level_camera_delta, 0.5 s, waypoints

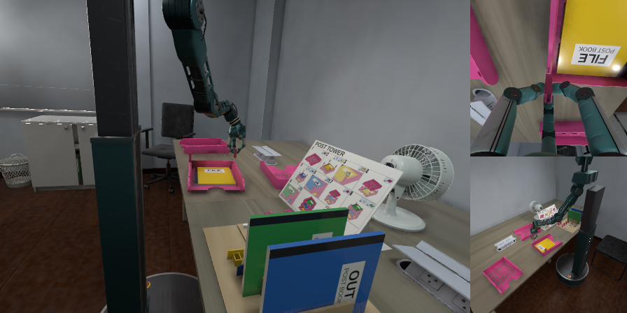R 23 332 1297, -1 98 21, -95 -8 29, 11, tips 0 -13 153, 11 6 151, -13 7 153. Base. Camera 1211, 2 27 96, 100 -7 0

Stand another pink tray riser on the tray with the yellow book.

R502511499500500500489t500517491i487492492m510494494 B500500500
